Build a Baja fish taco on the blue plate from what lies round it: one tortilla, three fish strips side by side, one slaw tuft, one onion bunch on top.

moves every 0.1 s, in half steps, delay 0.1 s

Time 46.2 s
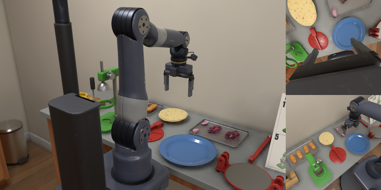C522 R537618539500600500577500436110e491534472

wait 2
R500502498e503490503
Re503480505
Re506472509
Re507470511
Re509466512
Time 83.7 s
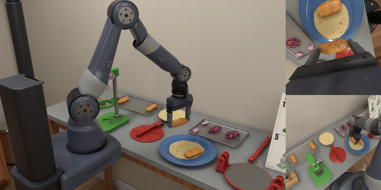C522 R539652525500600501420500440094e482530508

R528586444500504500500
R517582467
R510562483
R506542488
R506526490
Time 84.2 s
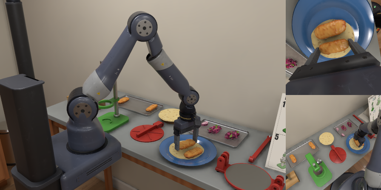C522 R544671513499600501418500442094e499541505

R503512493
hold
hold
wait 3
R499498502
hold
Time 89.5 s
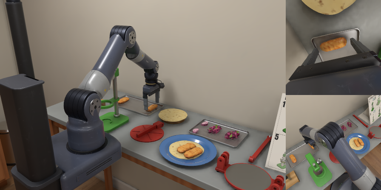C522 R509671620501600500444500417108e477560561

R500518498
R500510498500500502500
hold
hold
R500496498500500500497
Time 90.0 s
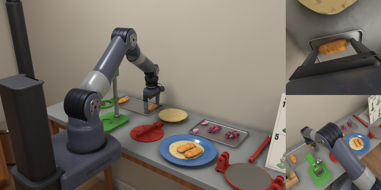C522 R509674620500600500444500417108e478562562

hold
R500498498500500500497
hold
R500498498500500500497
hold
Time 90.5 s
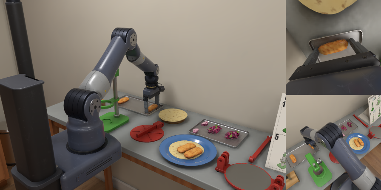C522 R509674620500600500444500417099e478562562

R499498496500500500497
hold
R500498498500500500497
hold
R500498498502500500497
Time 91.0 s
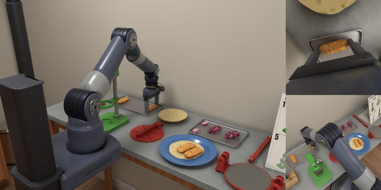C522 R509674620500600500444500417095e478562562

hold
hold
hold
R501484496
R501466494
R503438487500502500500
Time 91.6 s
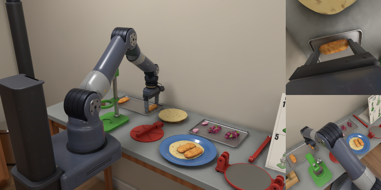C522 R509673620500600500444500417094e478562562

R507414476
R513402450500504500500
R520406426500508500500
R529428403500510500500
R533454386498510500500
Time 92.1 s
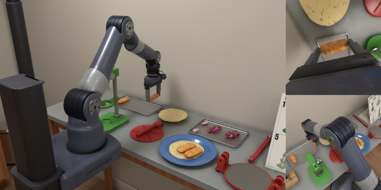C522 R512652610500600501441501419094e475546549

R537474376498512500500
R538486374500514500500
R538494372498514500500
R538498372498514500500
R539502376500514500500
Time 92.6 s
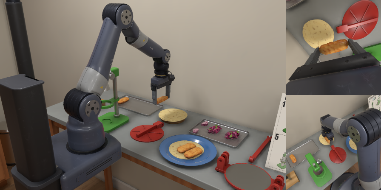C522 R522645577500600500432500427094e476534530

R538504374500514500500
R536508374498514499500
R536514374498512499500
R534530383498512500500
R533550394500512500500
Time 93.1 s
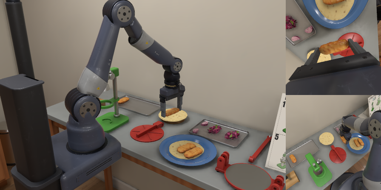C522 R532647544500600501423500436094e479530514

R525576414500508500500
R515592439498506499500
R508584465498504499500
R504568481
R503544487
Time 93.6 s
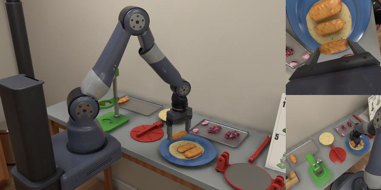C522 R537666524500600500419500442094e493537510

R504526489
R503512495
R501504498
hold
hold
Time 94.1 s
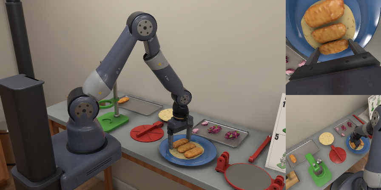C522 R538673521500600500419500442094e499541510

hold
hold
R499498502
R497500503
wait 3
R500498500500500500510
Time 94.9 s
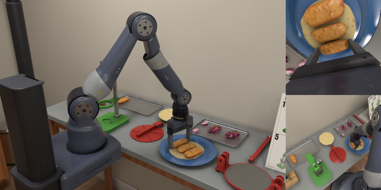C522 R538673522500600500419500442094e498541511

hold
hold
hold
R500488500
R500470500
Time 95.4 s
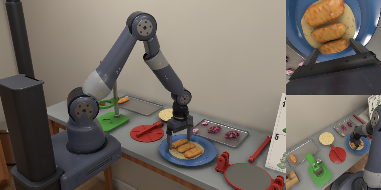C522 R538673522500600500419500442104e498541511

R504444501
R510420506
R525414519500500500505
R545426533
R566448544
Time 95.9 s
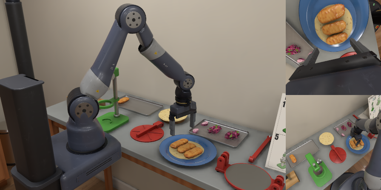C522 R542655525501600500419501442109e489534508

R583476557500498502500
R594494567
R596500568500498500500
R594502567
R593508565500498498500
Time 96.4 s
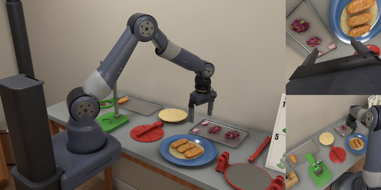C522 R566650541499600500420499441109e499543516

R583526559
R566548546
R544558531
R524552517501498498500
R510534506
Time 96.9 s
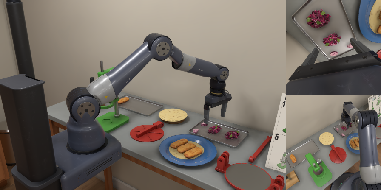C522 R584661554499600499420499440109e514563524

R502514501
hold
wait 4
R497498497
hold
hold
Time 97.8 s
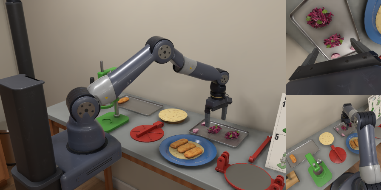C522 R585664554500600500421500439109e515567525

hold
R498518499500498500500
R496536499500494500500
R496540501
R498532500
R498524499
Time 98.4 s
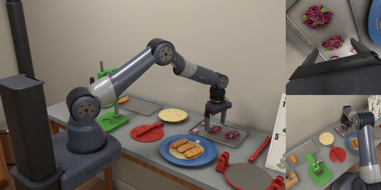C522 R584670554500600500422500437109e517569526

R498516499
R498508499
hold
hold
R498498499500498500497
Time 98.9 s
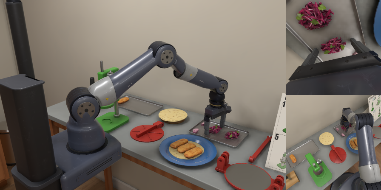C522 R584674554500600500422500437109e518572526

R498498499500498500508
hold
R500498500502502500497
hold
R498498499500500500497
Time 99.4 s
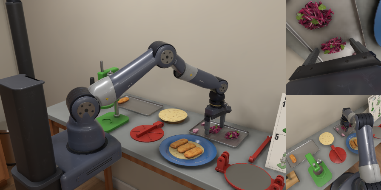C522 R584674554500600500422500437104e518572526

hold
R498498499500500500497
hold
R500500498500500500497
hold
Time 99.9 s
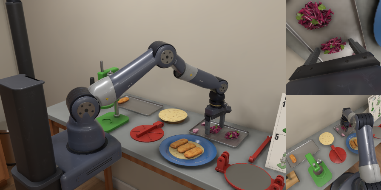C522 R584674554500600500422500437095e518572526

R498498499500500500497
hold
R498498499500500500497
hold
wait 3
R500484498
